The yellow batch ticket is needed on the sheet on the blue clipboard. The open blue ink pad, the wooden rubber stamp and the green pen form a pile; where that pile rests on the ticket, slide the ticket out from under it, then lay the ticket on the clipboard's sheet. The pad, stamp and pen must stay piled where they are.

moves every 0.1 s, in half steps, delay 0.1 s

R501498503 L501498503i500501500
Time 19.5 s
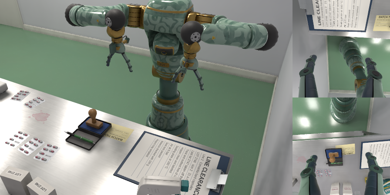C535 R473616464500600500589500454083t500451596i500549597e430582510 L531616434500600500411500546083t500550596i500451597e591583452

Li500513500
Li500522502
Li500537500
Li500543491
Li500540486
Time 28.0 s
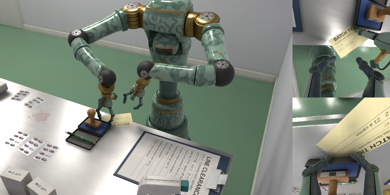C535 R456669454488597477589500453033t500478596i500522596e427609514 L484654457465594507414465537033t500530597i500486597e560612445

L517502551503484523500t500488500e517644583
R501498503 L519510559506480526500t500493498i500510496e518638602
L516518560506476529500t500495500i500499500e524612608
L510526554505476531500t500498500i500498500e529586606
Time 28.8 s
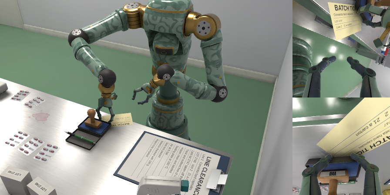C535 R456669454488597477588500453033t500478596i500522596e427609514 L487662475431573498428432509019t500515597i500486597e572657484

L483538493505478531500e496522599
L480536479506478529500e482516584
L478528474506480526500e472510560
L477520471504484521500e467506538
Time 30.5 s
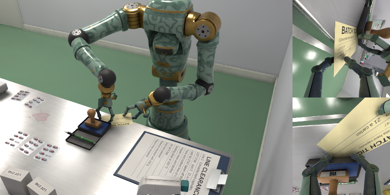C535 R456669454488597477588500453033t500478596i500522596e427609514 L477672463415550484451414491008t500510597i500490597e563664507

R500498500 Lt500496500i500505500
R499498497 Lt500500499i500505500
L509500505t500494497i500506497
L517500510t500491496i500509495
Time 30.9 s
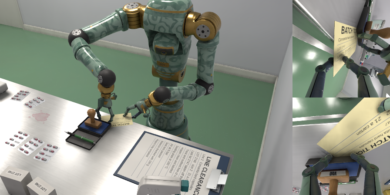C535 R456669454488597477588500453033t500478596i500522596e427609514 L477672463415550484451413491000t500507597i500496597e563664507

L526498515t500489496i500511494
L532498516t500490495i500512493
L537500519t500490495i500514492
R501496503502500501500 L538498522t500489494i500515490
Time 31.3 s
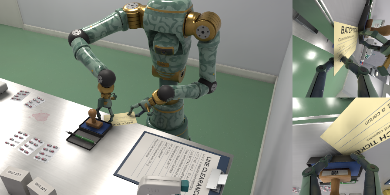C535 R456669454488597477588500453033t500478596i500522596e428609514 L481672466415550484451413491000t500505596i500497596e568663510

R494484510506500497500 L531492515t500488494i500517489
R485472519513500494500 L522480506i500518488
R466458531520500489500 L517466498t500487493i500520486
R450446536526498487500 L514456496i500521485
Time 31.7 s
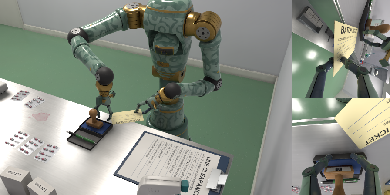C535 R454666456490598482588500453033t500478596i500522596e426608515 L488670468415550484451414491000t500504596i500497596e574662513

R440440537523498488500 L513450494t500486492i500522484e493502489
R439440534519500490500 L514450492t500485491i500523483e482504495
R444448530512500495500 L511460493t500484490i500523482e482504495
R454458524 L507474495
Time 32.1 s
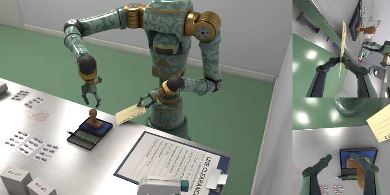C535 R442654463499600498589500454033t500478596i500522596e422601523 L490661467415550484451413490000t500504596i500498596e572662511

R473474515 L505486499
R493490505500500500500
hold
hold
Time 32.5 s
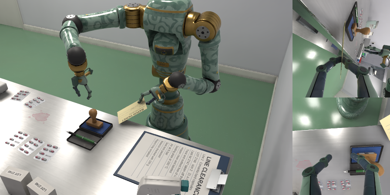C535 R435649466500600500589500454033t500478596i500522596e420599527 L491657466415550484451414490000t500504596i500498595e571663510

L505488480
L510474458
R502498501 L522468434499504497500
L529466420499506495500
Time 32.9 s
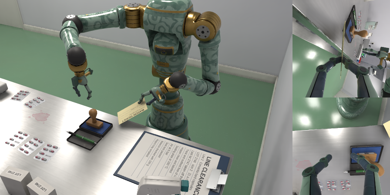C535 R435649466500600500589500454033t500478596i500522596e420599527 L492655462415550484451413491000t500504596i500498595e570663506

L536468412499508495500
L541472413500508496500
L545480413501508494500t500483489i500522483
L547488414500508493500
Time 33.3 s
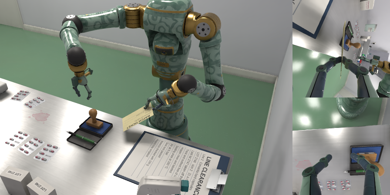C535 R435649466500600500589500454033t500478596i500522596e420599527 L499649444416553489447415494000t500504596i500498595e572658488

L549500415500508493500
L550512416501508494500
L550526420501508494500
L546538427500508493500
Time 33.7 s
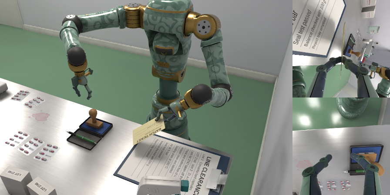C535 R436649466500600500589500454033t500478596i500522596e420599527 L509649425419558494442418496000t500504596i500498595e575652475

L535548442499506495500
L526550459500504496500
L516546477
L510540487
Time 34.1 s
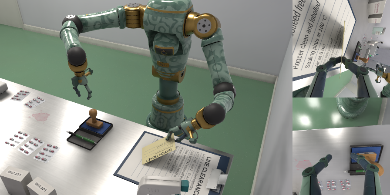C535 R436649466500600500589500454033t500478596i500522596e420599527 L517658412421561498439421499000t500504596i500498595e575647470

L506532494
L505524496
L503514499
L502504501498502499500
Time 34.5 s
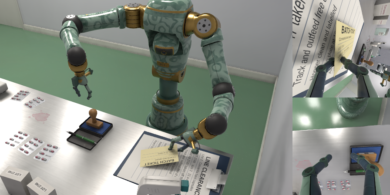C535 R436649466500600500589500454033t500478596i500522596e420599527 L518666410421561499439421499000t500503595i500497596e574648469

L501498503t500485491i500525482
L501496503500500500500
L501498503
Lt500487492i500522484
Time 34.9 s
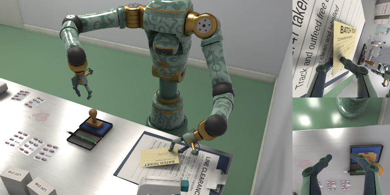C535 R436649466500600500589500454033t500478596i500522596e420599527 L518666410421561499439421500000t500502595i500497596e574648469

L499494502500500491500t500494497i500510495
L499488502501498478500t500501500i500499500
L506488501501498473500t500503500i500497500
L517494503501500470500t500505500i500496500
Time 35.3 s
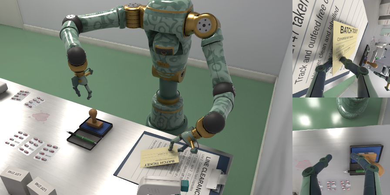C535 R436649466500600500589500454033t500478596i500522596e420599527 L518665409428569499431428499000t500504595i500495597e574647468

L529496502500500472500t500515500i500486499
L533496503500500472500t500517501i500484500
L533484503501500473500t500512501i500488500
L530466503500500475500
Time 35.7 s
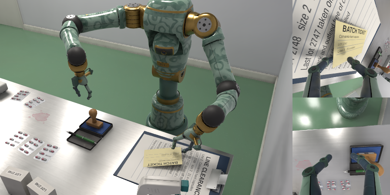C535 R436649466500600500589500454033t500478596i500522596e420599527 L524665409443582499418443499025t500518596i500483597e576643466

L524440502499500477500
L519418504499500477500
L512410502500500479500e502448460
L510412503500500484500e509440459
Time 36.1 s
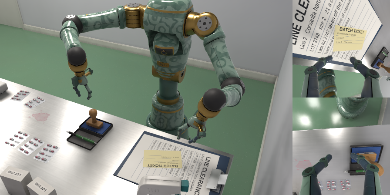C535 R436649466500600500589500454033t500478596i500522596e420599527 L529651410458591499409458498031t500521596i500479597e579637461

L507430504501500489500e512444467
L505454503501500494500e507458479
L502476501e502476488
L501492503501500498500
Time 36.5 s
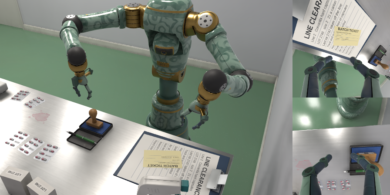C535 R436649466500600500589500454033t500478596i500522596e420598527 L530639409465594499406465498031t500521596i500479597e581626454

hold
hold
L501498503
hold
hold
L498498503
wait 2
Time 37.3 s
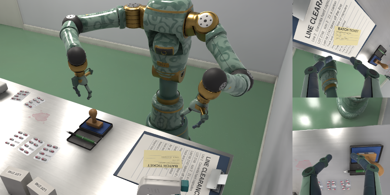C535 R436649466500600500589500454033t500478596i500522596e420599527 L530638410466594500406466498031t500521596i500479597e581625454

hold
hold
hold
hold
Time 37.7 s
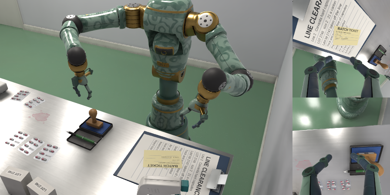C535 R436649466500600500589500454033t500478596i500522596e420599527 L530638410466594500406466498031t500521596i500479597e581625454

hold
hold
hold
hold
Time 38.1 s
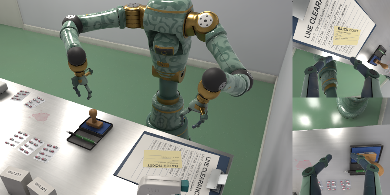C535 R436649466500600500589500454033t500478596i500522596e420599527 L530638410466594500406466498031t500521596i500479597e581625454

done
